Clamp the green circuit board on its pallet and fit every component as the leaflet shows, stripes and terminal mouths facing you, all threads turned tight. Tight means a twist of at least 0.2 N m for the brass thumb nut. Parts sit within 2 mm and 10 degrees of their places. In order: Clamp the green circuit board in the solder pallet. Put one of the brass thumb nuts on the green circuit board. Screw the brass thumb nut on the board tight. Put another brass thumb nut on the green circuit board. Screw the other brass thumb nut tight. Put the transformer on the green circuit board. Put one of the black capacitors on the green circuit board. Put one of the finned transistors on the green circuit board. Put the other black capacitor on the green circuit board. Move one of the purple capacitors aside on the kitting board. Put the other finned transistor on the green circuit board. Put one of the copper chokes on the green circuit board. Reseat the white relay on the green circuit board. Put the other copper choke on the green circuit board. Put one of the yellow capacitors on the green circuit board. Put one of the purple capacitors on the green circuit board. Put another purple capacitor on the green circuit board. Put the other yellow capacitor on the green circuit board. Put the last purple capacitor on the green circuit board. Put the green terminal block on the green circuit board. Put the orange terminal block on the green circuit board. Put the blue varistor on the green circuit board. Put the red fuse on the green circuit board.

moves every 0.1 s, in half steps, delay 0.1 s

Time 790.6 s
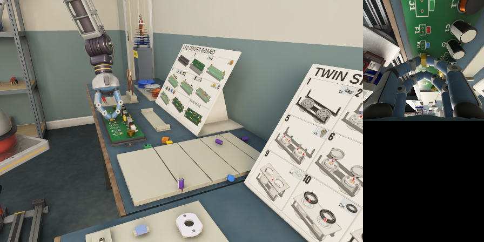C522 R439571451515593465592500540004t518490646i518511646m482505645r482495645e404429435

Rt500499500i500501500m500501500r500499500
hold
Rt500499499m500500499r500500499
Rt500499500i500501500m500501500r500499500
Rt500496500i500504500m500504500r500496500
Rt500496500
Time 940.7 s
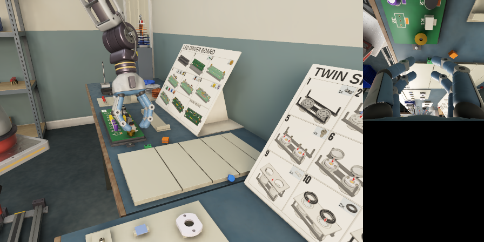C522 R472563408515594469589500545032t518476646i518524646m482524646r482476646e415425408

R543516463
R527524480500500500500
R510528493
R504518499
R500506500
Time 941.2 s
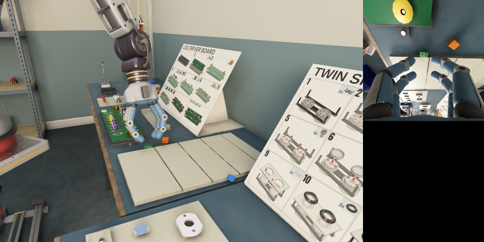C522 R479569403515594469589501545032t518476646i518524646m482524646r482476646e423429407

R500500500
hold
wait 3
R500510500
R500520500
R500526500
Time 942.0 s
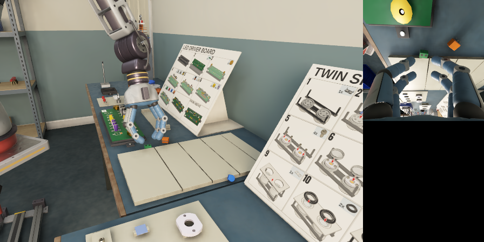C522 R479570403515594470589500545032t518476646i518524646m482524646r482476646e425430407

R500524500
R500520500
R500514500
R500508500
R500504500
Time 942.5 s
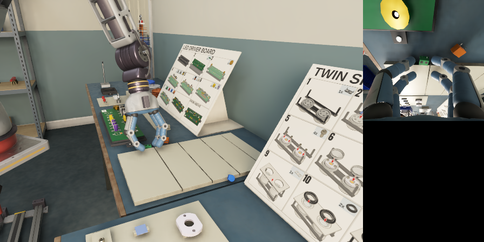C522 R479575403515594469589500545032t518476646i518524646m482524646r482476646e428432409

R500502500
hold
hold
R500500500
R500498500
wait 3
Rt500503500i500497500m500497500r500502500
Rt500507500i500494500m500494500r500506500
Rt500509500i500491500m500491500r500509500
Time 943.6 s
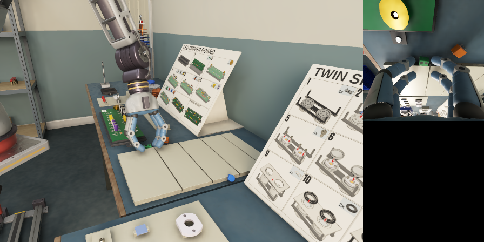C522 R479575403515594469589500545029t518478646i518523646m482523646r482477646e428432409

Rt500505500i500496500m500494500r500509500
Rt500505500i500495500m500496500r500504500
Rt500499500i500501500m500496500r500504500
Rt500505498i500492497m500493498r500505498
Rt500511495i500483493m500486494r500513494
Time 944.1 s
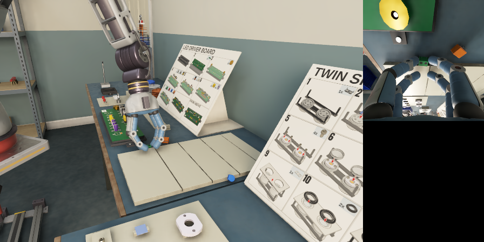C522 R479575403515594470589500545019t518484647i518518647m482514646r482486646e428432409

Rt500515493i500478490m500482491r500518491
Ri500479492m500487494r500513494
R500490500t500515494i500479491r500511495
R500474500
R497462488500502500500
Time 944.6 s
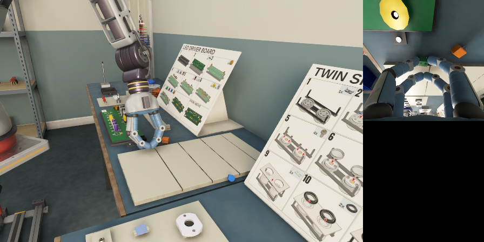C522 R479574403515594469589500545014t518485646i518516646m482506643r482494642e426431408

R496462470500506500500
R494472456500508500500
R493490452500508500500
R493506460
R497514474500502500500
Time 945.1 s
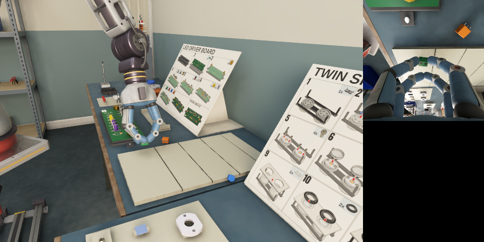C522 R478567394514594469592500540014t518485646i518516646m482506643r482494642e422427402

R498514486500502500500
hold
R498502501
hold
hold
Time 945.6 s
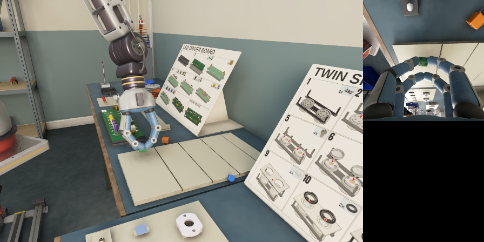C522 R477569392513594469592500540014t518485646i518516646m482506643r482494642e423428401

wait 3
R500502500
R500508500
R500512500
R500510500
R500508500
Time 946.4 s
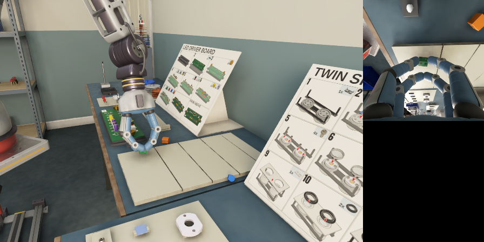C522 R477571392513594469592500539014t518485646i518516646m482506643r482494642e425429402

R500508500
R500508500
R500508500
R500506500
R500500500
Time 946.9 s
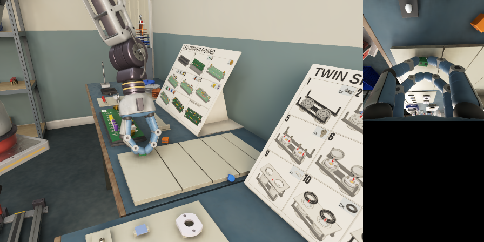C522 R477573392513594469592500540014t518486646i518516646m482506643r482494642e426430402

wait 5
Rt500511496i500484494m500492497r500508497
Rt500504499i500494498m500497499r500503499
Rt500499500i500501500m500501500r500499500
hold
Rt500499500
Ri500501500m500501500r500499500
Rt500497500i500503500m500503500r500497500
Rt500492500i500507500m500510501r500490501
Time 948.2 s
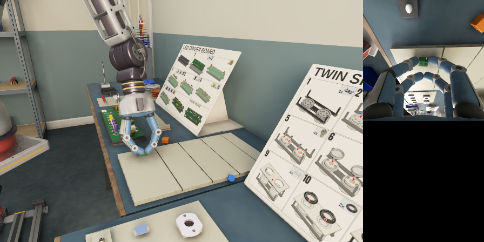C522 R477573392513594469592500539020t518483646i518519646m482508643r482492643e426430402

Rt500490500i500508500m500513502r500488502
Rt500491500i500505500m500511503r500488503
Rt500494500m500508502
Ri500501500r500495501
Rt500502501i500499501r500497501
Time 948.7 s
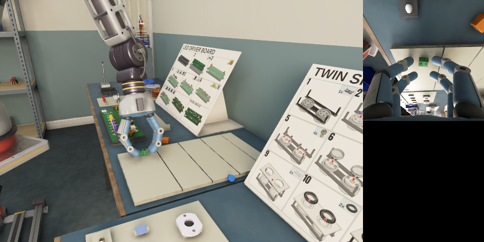C522 R477573392513594469592500539037t518472646i518525646m482522646r482478646e426430402

Rt500503499i500495499m500496499r500504499
Rt500507498i500490497m500490497r500510497
Rt500507498i500489497m500490497r500510497
Rt500507499i500491498m500492498r500508498
Rt500498502i500507503m500509503r500491503
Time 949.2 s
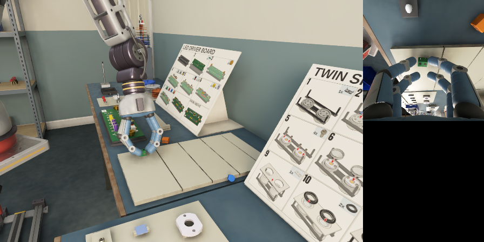C522 R477573392513594469592500540018t518480645i518515644m482513643r482487643e426430402

R500496500
R501484502501506498500t500496502i500509503
R503472503503514495500i500504501
R505476503507532490500t500499500i500501500
R507486504510552485500
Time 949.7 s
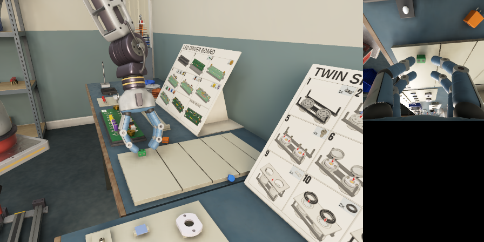C522 R478569392514594470596495528032t518476647i518524647m482524647r482476647e422428401

R509492504514564484500
R511492503515568481500
R511492501515570481500
R508492500514570484500
R510492497514572484500
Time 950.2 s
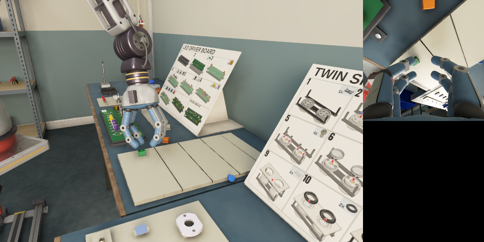C522 R480567393511596474592480466032t518476647i518524647m482524647r482476647e422427399

R510494497514572484500
R507494496515572485500
R505494495515572485500
R505496495513572486500
R505498495513572488500
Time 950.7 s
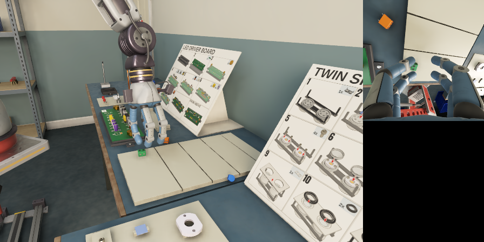C522 R482565392509597480547478415032t518476647i518524647m482524647r482476647e422427397

R504498493514572490500
R502496491514572490500
R498498492512572490500
R497498490512572490500
R495500491512572492500
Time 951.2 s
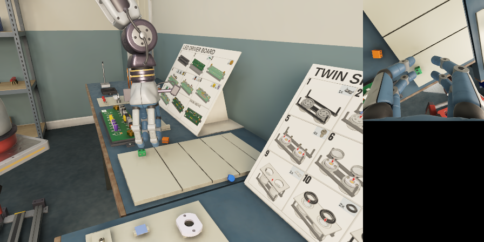C522 R482565390507599486482487403032t518476647i518524647m482524647r482476647e422427394

R494500493513574494500
R492502494512574497500
R492502494512572497500
R493502496510566497500
R493502496508560498500
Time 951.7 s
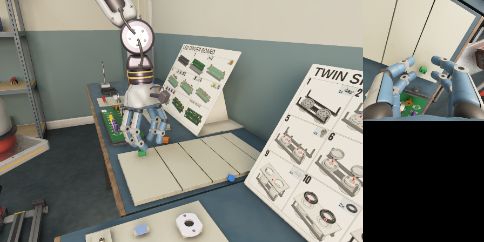C522 R480565389504600492429497430032t518476647i518524647m482524647r482476647e421426392

R491504498506550500500
R492506500506542500500
R494510502504530501500
R498512501502518501500
R500508500502508499500
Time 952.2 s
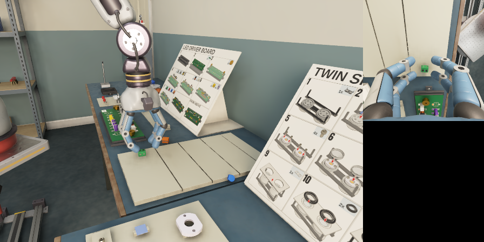C522 R478567389501600496407500463032t518476647i518524647m482524647r482476647e423427390

hold
R498500501500500500500
hold
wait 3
R497510497500506500500
R495520495500510500500
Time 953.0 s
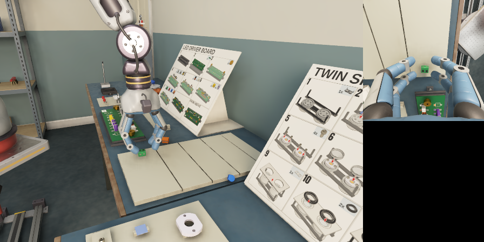C522 R478567389501600497407500464032t518476647i518524647m482524647r482476647e423427390

R495526497500510500500
R498524499
R500520500
R500514500
R500510500
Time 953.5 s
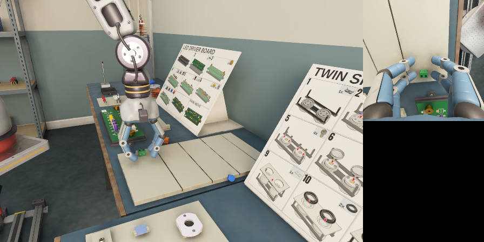C522 R477573388501600497405500469032t518476647i518524647m482524647r482476647e427429390

hold
R500502500
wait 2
Rt500502500i500497500m500498500r500502500
Rt500505500i500494500m500495500r500506500
Rt500509500i500491500m500491500r500509500
Rt500505500i500494500m500495500r500505500
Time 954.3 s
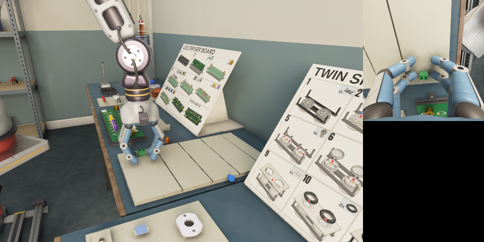C522 R477574388501600497405500469027t518478647i518521647m482522647r482478647e428430390

Rt500505500i500494500m500495500r500506500
Rt500501499i500498499m500498499r500502499
Rt500504498i500494497m500493497r500507497
Rt500507497i500489495m500488495r500512495
Rt500509497i500487495m500485494r500515494
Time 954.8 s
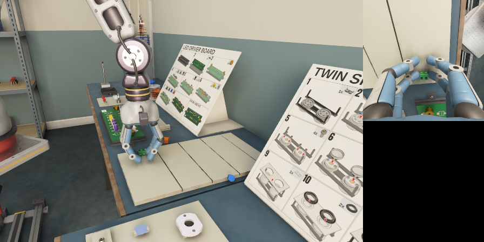C522 R477574388501600497405500469011t518485646i518513646m482517646r482484646e428430390

Rt500506498
Ri500495498
Rt500496502i500505502m500495499r500505499
Rt500495502i500506502m500496499r500504499
Rt500496501
Rt500502499i500498499m500490497r500510496
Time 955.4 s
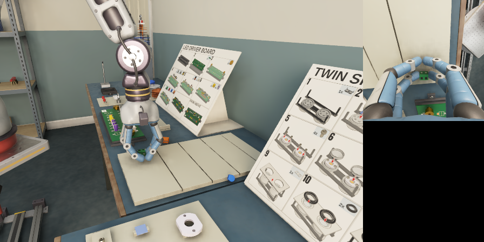C522 R477574388501600497405500469004t518488645i518508644m482517646r482484647e428430390

Rt500507497i500491496m500485494r500515494
hold
Ri500495498
Rt500499500i500500501m500490496r500510496
Rt500495502i500506503m500496499r500504499
hold
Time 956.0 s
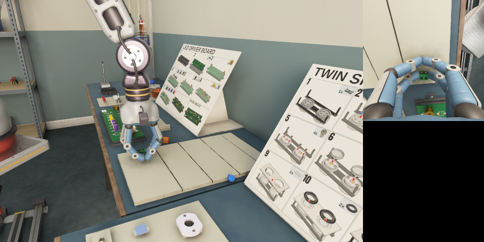C522 R477574388501600497405500469000t518490644i518505643m482516646r482485646e428430390

Rt500501500i500500499m500491497r500509497
Rt500507497i500492496m500485494r500515494
hold
Rt500503498i500495498
Rt500499500i500500501m500490496r500510496
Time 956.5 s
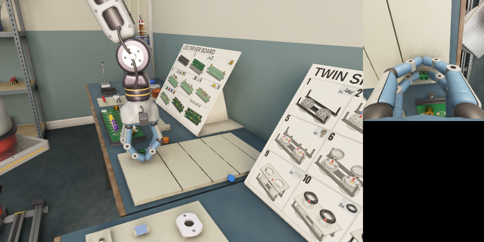C522 R477574388501600497405500469000t518491643i518504642m482516646r482485646e428430390

Rt500495502i500506503m500496499r500504499
Rt500496502
Rt500501500i500500499m500491497r500510497
Rt500506497i500492496m500485494r500515494
hold
Ri500495498
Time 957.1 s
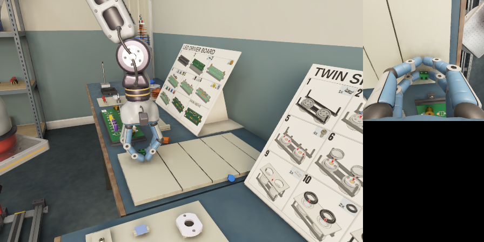C522 R477574388501600497405500469000t518491643i518505643m482516646r482485646e428430390

Rt500500501i500501500m500490496r500510496
Rt500495502i500506503m500496499r500504499
Rt500496502
Rt500501500i500499500m500491497r500509497
Rt500506498i500492496m500485494r500515494
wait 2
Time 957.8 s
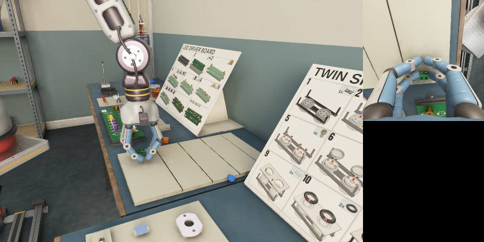C522 R477574388501600497405500469000t518491644i518505643m482516646r482485646e428430390

Rt500499500i500501500m500490497r500510496
Rt500495502i500506503m500496499r500504499
hold
Rt500501500i500499500m500490497r500509497
Rt500506497i500492496m500485494r500515494
hold
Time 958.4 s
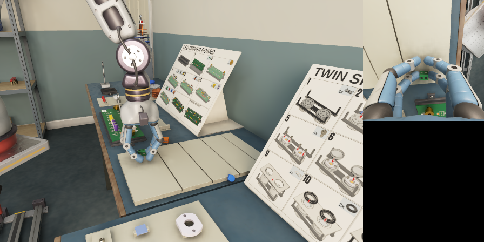C522 R477574388501600497405500469000t518490644i518506643m482516646r482484647e428430390

hold
Rt500499500i500501500m500490496r500510496
Rt500495502i500506503m500496499r500504499
Rt500496502
Rt500501500i500499500m500491497r500510496
Rt500506497i500492496m500485494r500515494
hold
